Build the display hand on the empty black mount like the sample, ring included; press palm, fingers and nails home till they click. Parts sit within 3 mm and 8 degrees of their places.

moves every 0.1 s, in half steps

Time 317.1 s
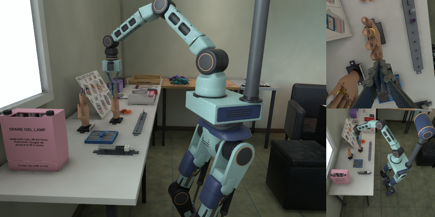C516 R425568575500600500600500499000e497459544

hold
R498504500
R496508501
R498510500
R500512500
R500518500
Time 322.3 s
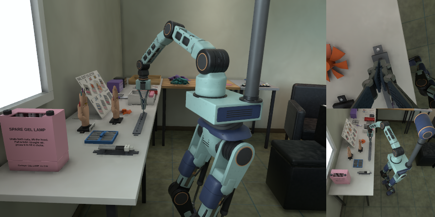C516 R463603629500600500600500498001e511484575

hold
R498492500
R498478498
R494458491
R487440476
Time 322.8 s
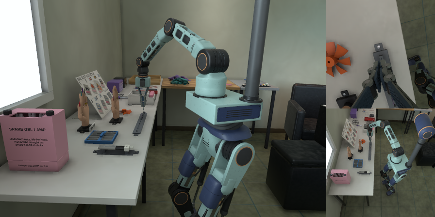C516 R462598628500600500600500499000e511481573

R476428460
R470424447
R466424439
R464426438
R461428436
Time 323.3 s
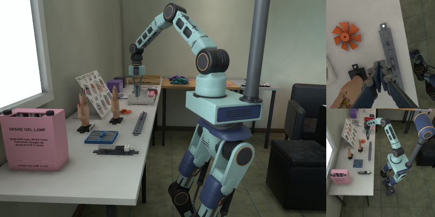C516 R454576612500600500600500499000e511465562

R463430434
R461430432
R461432432
R459432436
R456430439
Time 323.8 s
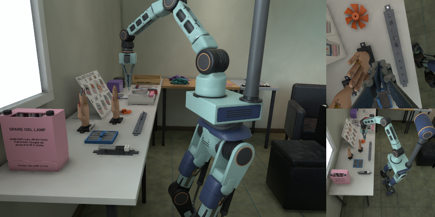C516 R443557593500600500600500499000e510453549

R454430441
R449428446
R443440458
R433464478
R444506492
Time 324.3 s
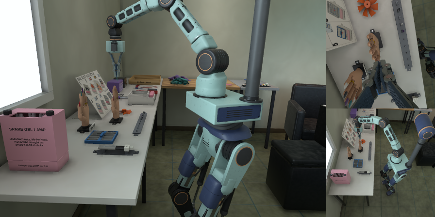C516 R428542582500600500600500499000e505452543

R465554500
R488570502
R498556502
R502528500
R502512500
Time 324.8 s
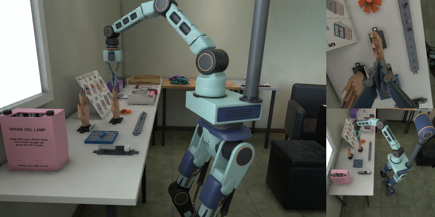C516 R425555582500600500600500499000e499458545

hold
hold
R498502500
R496506501
R498510500
R500514500
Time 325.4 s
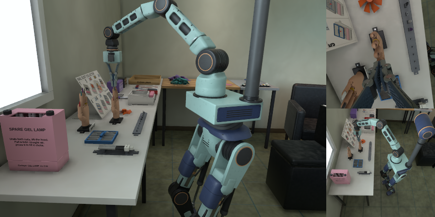C516 R425556583500600500600500499000e499458546

R500520500
R500524500
R500520500
hold
R500510500
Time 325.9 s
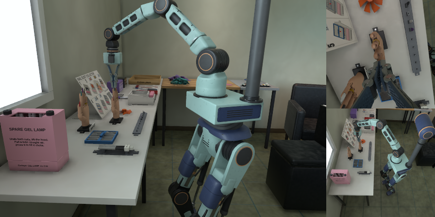C516 R425558583499600500600501499000e499459546

R502500500
hold
R500498500
hold
hold
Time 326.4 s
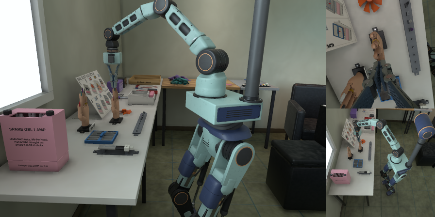C516 R425558583500600500600500499000e499459546

R500498500500500500513
hold
hold
hold
hold
hold
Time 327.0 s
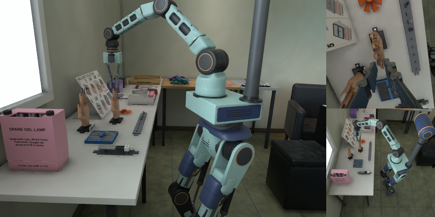C516 R425558583500600500600500499019e499459546

R502488500
R504462501
R524456508
R558474517
R580510524
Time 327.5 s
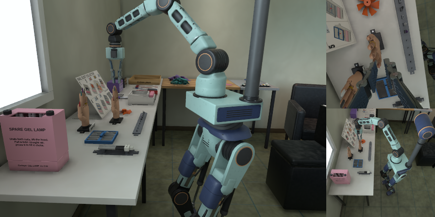C516 R431551585500600500600500499019e504454545

R584542525
R577566522
R573576523
R567580522
R563586519
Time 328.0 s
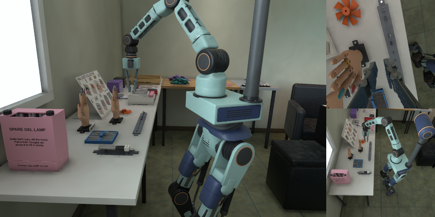C516 R450566591500600500600500499019e512451549

R552592515
R543596512
R532600510
R520598506
R513586502
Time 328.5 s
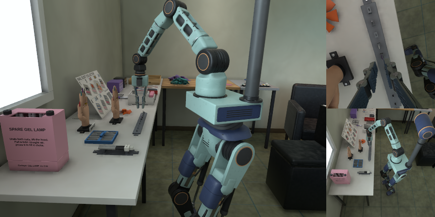C516 R462594595500600499600500499019e510461558

R504560501
R500532502
R500514500
hold
hold
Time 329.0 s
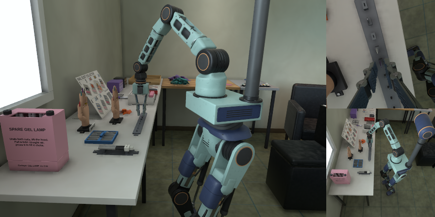C516 R462603595500600500600500499019e507466561

hold
R500500500500500500481
hold
hold
hold
hold
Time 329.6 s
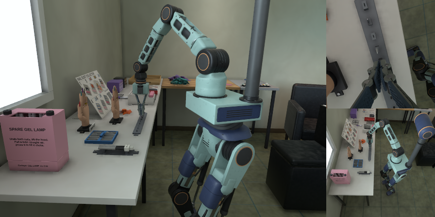C516 R463603595500600500600500499001e507466561

hold
hold
hold
R500492500
R500480500
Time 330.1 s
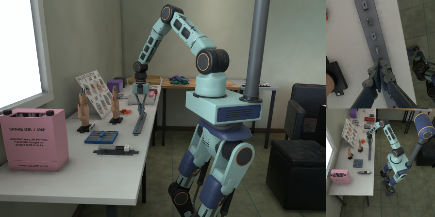C516 R462603595500600500600500499000e508466561

R498458498
R496432499
R489414498
R481406495
R472404493
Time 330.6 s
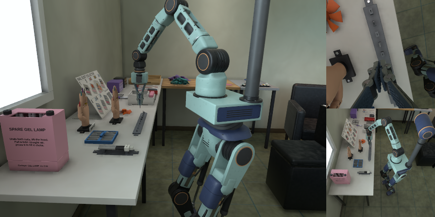C516 R461587594500600500600500499000e513456554

R464406491
R455410488
R444414486
R441420487
R437422488
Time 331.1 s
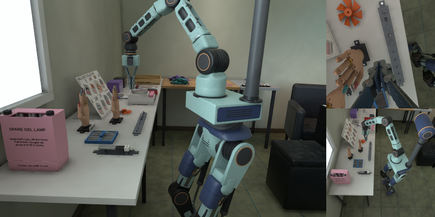C516 R448560591500600500600500499000e512450547

R435422488
R435422490
R432432495
R431452499
R443494501
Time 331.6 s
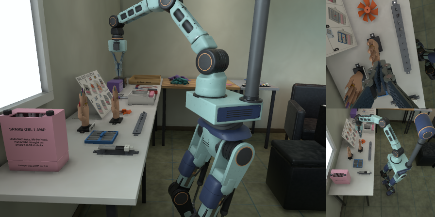C516 R432541588500600500600500499000e504454545

R468546502
R489568504
R498556502
R500532500
hold
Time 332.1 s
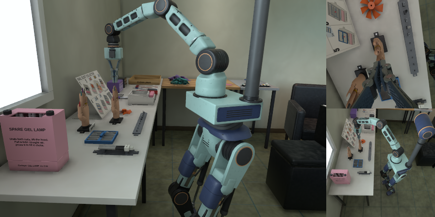C516 R425552588500600500600500499000e499460547

hold
hold
hold
R498504500
R498508500
R498510500
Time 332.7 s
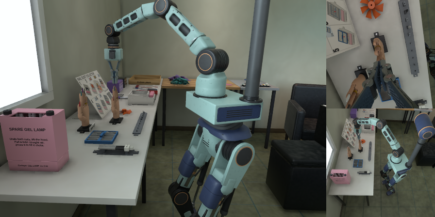C516 R425553588500600500600500499000e499460548

R500512500
R500520500
R500524500
R500522500
hold
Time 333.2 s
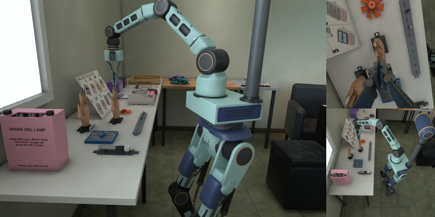C516 R425555589499600500600501499000e498461548

R500510500
R500502500
R500500500
hold
hold
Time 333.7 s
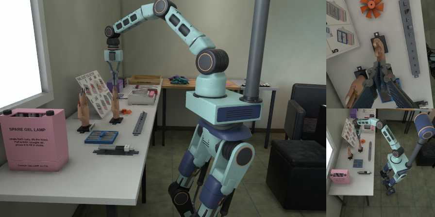C516 R425555589500600500600500499000e499461548

R500500500500500500513
hold
hold
hold
hold
hold
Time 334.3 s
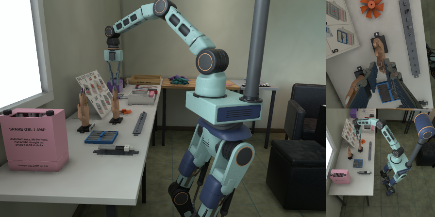C516 R425555589500600500600500499019e499461548

R502486500
R502464502
R519458515
R544474537
R563506551
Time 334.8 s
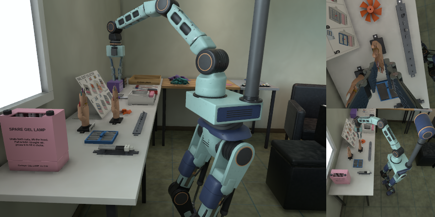C516 R429548592500600500600500499019e502458548

R567538554
R565560551
R560568550
R558570548e523518536
R557572544
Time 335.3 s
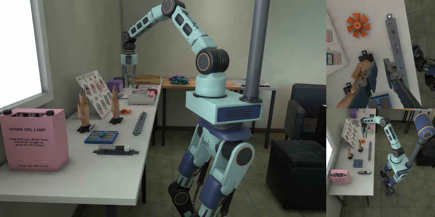C516 R445561605500600500600500499019e509459556

R555574543
R551578541
R548584538
R541586533
R531588527
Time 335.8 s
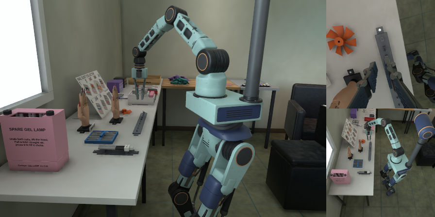C516 R459585617500600499600500499019e513468566

R522590520
R512576512
R507554505
R502532500
hold
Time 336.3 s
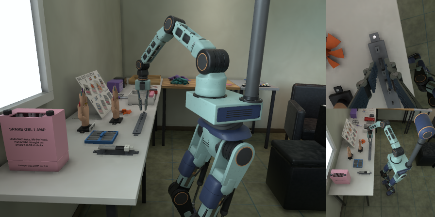C516 R463603620500600500600500499019e511478572

hold
hold
R500500500
R500500500500500500481
hold
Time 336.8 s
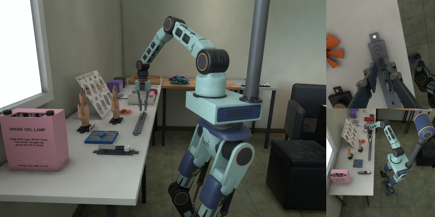C516 R463603620500600500600500499016e511478572

hold
hold
hold
hold
hold
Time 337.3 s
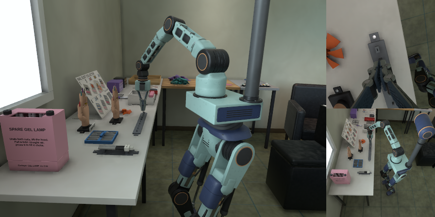C516 R463603620500600500600500499000e511478572

hold
R498492500
R498480500
R493458495
R486438488
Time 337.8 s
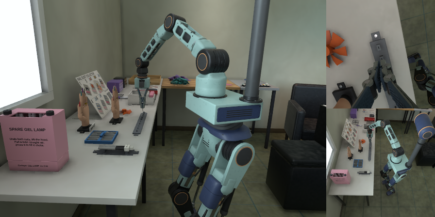C516 R462599620499600500600501499000e512476570

R474422480
R463414476
R458414473
R456414472
R453416468
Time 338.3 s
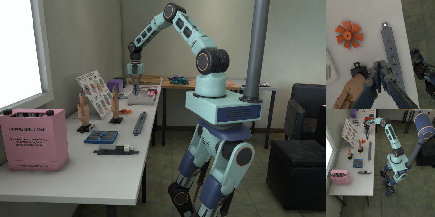C516 R451573612500600500600500499000e511464562

R451416467
R451416468
R451416468
R451420467
R447422465
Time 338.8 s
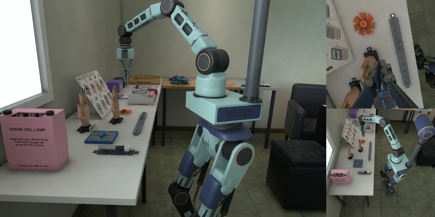C516 R438551603500600500600500499000e507458553

R442434462
R437452457
R444494464
R465546478
R486568492
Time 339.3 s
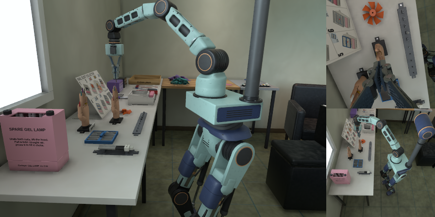C516 R425549594500600500600500499000e499461550

R498554498
R500528500
R502512500
hold
hold
hold
